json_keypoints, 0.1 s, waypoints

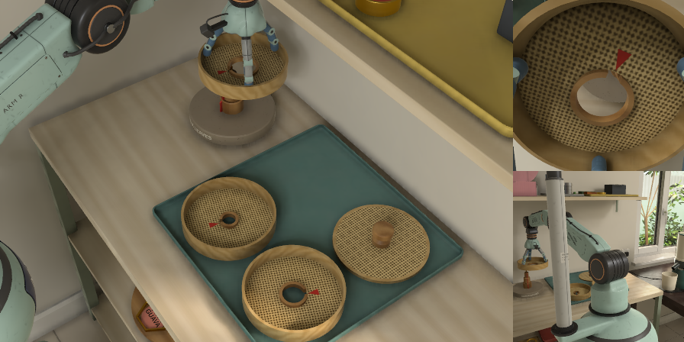R 675 123 196, -1 1 -100, 47 88 0, 142, tips 0 -79 147, 73 44 146, -72 42 146. Base. Camera -1 -855 1122, 40 55 -73, 81 -59 0
{"arm": {"points": [675.3, 122.8, 315.9, 636.6, 51.8, 195.8, 712.5, 195.0, 196.1], "thumb": [0.0, -79.0, 147.4], "index": [72.8, 43.6, 145.7], "middle": [-71.8, 42.3, 145.8]}, "base": [0.0, 0.0, 0.000]}

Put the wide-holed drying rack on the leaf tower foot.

{"arm": {"points": [672.5, 154.7, 306.9, 653.5, 76.3, 186.8, 689.7, 234.0, 187.1], "thumb": [0.0, -82.9, 146.0], "index": [82.2, 46.9, 140.8], "middle": [-81.6, 44.9, 141.7]}, "base": [0.3, 0.0, 0.000]}
